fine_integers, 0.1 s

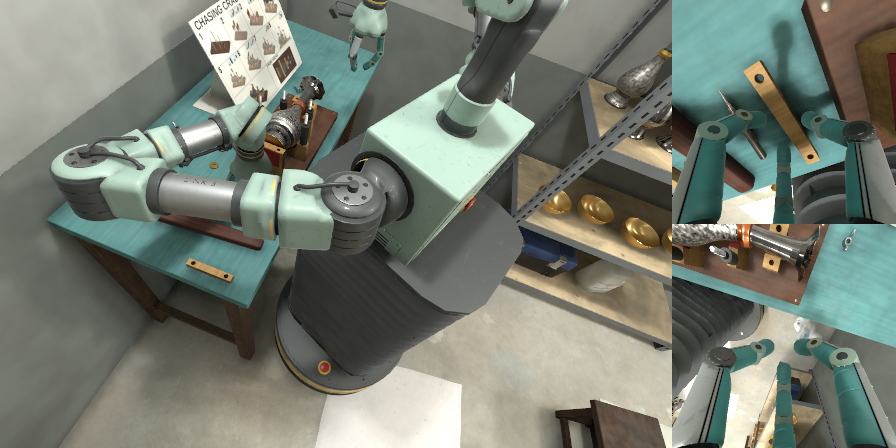R 404 -248 1030, 0 0 -100, 21 -98 0, 27, tips 0 -22 147, 18 11 147, -18 10 147. L 343 169 831, 0 0 -100, 45 -90 0, 46, tips 0 31 146, 27 -16 146, -27 -16 146. Base. Camera -83 478 1522, 27 -50 -83, -71 -68 18
40381,-24821,103006,31220,3356,31,2667,0,-2153,14690,1844,1105,14702,-1821,1041,14691,34297,16856,83138,30583,7183,-14,4649,0,3106,14622,2717,-1573,14625,-2699,-1580,14637,0,0,0

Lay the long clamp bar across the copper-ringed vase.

40357,-24838,103011,31224,3353,36,2652,0,-2152,14694,1829,1107,14706,-1809,1043,14695,34240,16814,81701,30582,7184,7,4641,0,3065,14620,2675,-1533,14619,-2661,-1579,14631,-8,13,2
